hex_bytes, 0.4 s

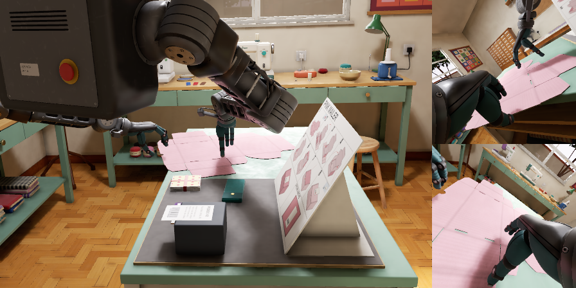R 11 489 1470, 0 100 1, 6 0 100, 96, tips 16 -12 123, 21 106 124, 4 106 125, -13 107 121. L -228 494 1515, 42 89 21, -79 47 -40, 46, tips 15 -16 125, 21 -77 125, 4 -78 125, -13 -78 122. Base. Camera 1362, -1 31 95, 100 3 0

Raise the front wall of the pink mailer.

7FE804A0880080080000080080080080080080080080080080080080084A7CDA1B800800800858800800800800800800800800800800800800800800800
